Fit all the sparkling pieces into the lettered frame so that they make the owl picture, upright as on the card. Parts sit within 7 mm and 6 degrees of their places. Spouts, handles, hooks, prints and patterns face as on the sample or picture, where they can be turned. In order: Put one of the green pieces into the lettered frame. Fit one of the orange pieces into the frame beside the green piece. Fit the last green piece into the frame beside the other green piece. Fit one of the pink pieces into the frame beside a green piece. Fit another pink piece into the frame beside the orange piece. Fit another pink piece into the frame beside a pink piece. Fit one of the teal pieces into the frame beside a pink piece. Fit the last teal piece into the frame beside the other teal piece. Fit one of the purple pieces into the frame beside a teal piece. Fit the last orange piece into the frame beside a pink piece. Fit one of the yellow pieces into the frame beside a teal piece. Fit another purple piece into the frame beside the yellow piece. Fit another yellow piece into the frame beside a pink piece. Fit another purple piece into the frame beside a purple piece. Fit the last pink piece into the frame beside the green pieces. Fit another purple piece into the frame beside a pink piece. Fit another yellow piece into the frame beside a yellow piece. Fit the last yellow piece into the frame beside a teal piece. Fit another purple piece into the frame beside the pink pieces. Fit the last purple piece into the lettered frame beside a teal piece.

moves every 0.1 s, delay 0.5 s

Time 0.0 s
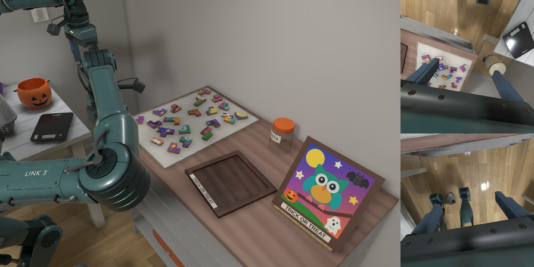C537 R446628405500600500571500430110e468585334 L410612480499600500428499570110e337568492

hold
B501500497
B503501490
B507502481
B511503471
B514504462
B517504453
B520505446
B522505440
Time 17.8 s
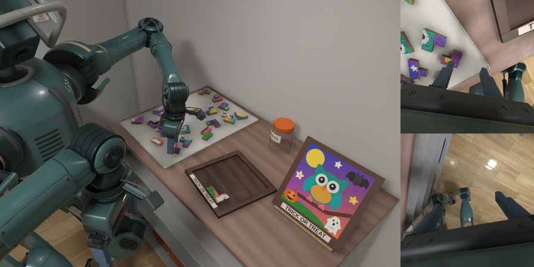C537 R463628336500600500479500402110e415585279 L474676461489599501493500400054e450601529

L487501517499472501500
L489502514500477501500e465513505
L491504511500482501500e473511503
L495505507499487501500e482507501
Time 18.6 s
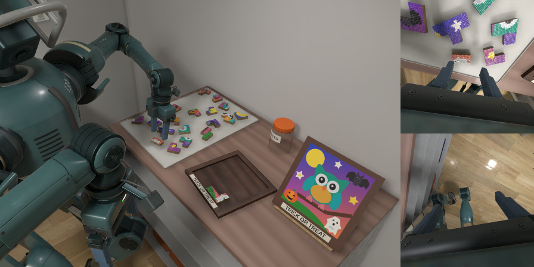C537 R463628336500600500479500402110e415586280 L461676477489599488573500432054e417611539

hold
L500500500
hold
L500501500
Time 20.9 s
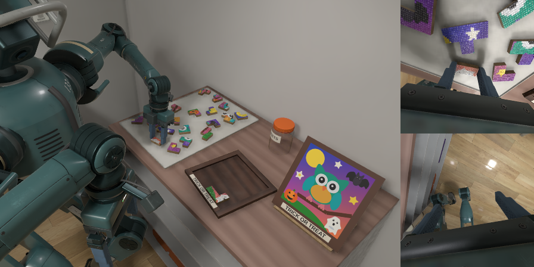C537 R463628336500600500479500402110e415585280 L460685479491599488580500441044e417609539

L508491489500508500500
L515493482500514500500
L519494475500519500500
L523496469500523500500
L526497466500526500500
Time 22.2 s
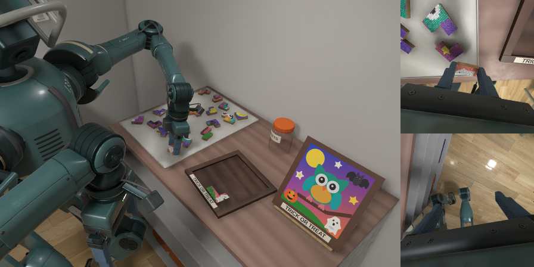C537 R463628336500600500479500402110e415585280 L480677453484599497524501403044e463601518

L531499460499531499500
L531499461500531499500
L530500464500529499500
L528502466500526499500
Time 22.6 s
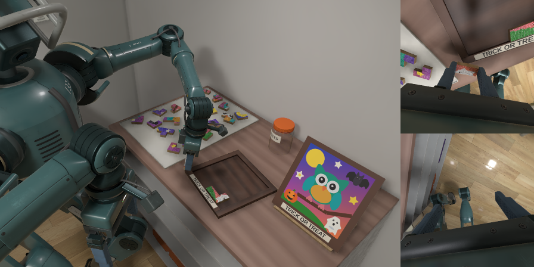C537 R463628336500600500479500402110e415586280 L494677435484599504477500403044e479599497

L524502472500522499500
L519504477500518500500
L514505484500513500500
L509506490499508499500
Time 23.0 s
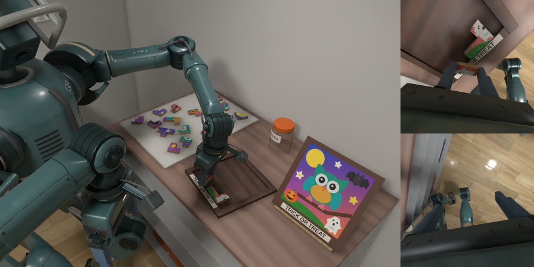C537 R463628336500600500479500402110e415586280 L508677418487599510436499424044e487602476

L504508496499504499500
L501508499
L501505500
hold
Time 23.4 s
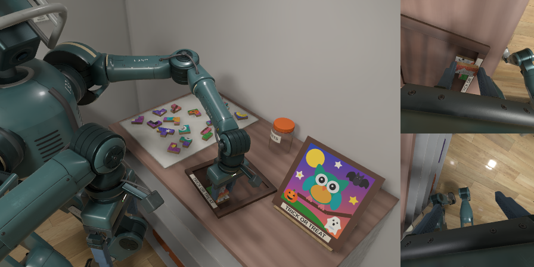C537 R463628336500600500479500402110e415586280 L517678406490599514415499447044e488605461

hold
hold
L500500501501500500500
L501501501
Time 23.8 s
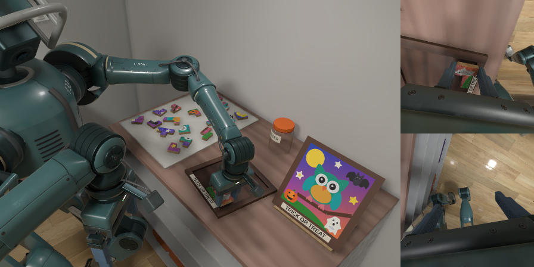C537 R463628336500600500479500402110e415586280 L519681404491599513412499452044e488606459

L501504501501499500500
L500506501
L499504501
L499502501
L500502501
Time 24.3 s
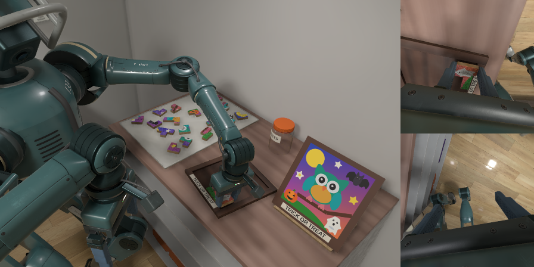C537 R463628336500600500479500402110e415586280 L519682404492599514412499452044e488606459

L500503500
L500505500
L500506499
hold
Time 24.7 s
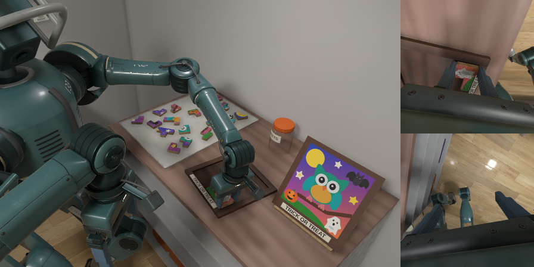C537 R463628336500600500479500402110e415586280 L519683405491599515413500451044e488607459

hold
L499501500
hold
L500501500500500500504
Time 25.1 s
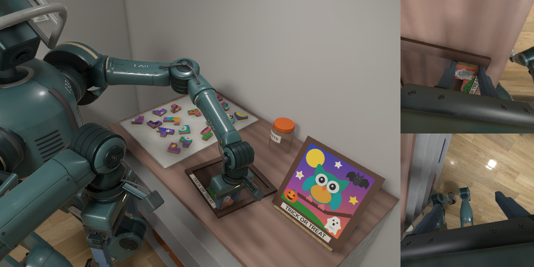C537 R463628336500600500479500402110e415586280 L519685405491599515413500451044e488609459

hold
hold
hold
hold
hold
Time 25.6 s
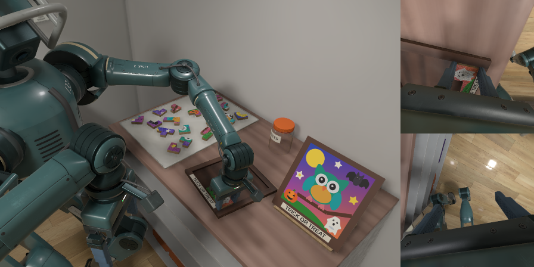C537 R463628336500600500479500402110e415586280 L519685405492599515413500451046e488608459

L499492500
L499485501500500500507
L499485506499496500500
L498490513499492500500
L497493520499487499500e499490524
L496494527499481499500
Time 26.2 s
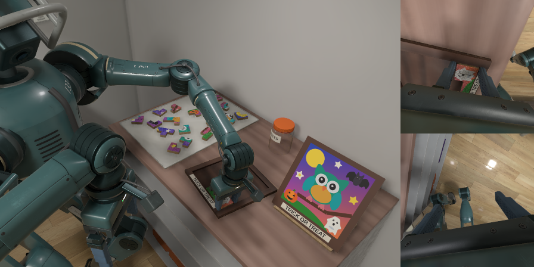C537 R463628336500600500479500402110e415586280 L519684405491599515413500451048e488608459

L494496534499477499500
L493497539499474499500
L493497542499471498500
L493498544499470498500
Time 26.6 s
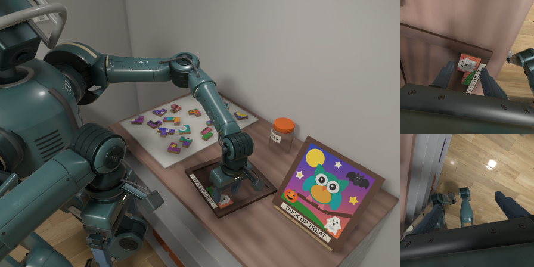C537 R463628336500600500479500402110e415586280 L518679410491599512419500441055e488604466

L493498546499470498500
L493498546499469498500
L493499545499469498500
L494499545500469498500e474498538
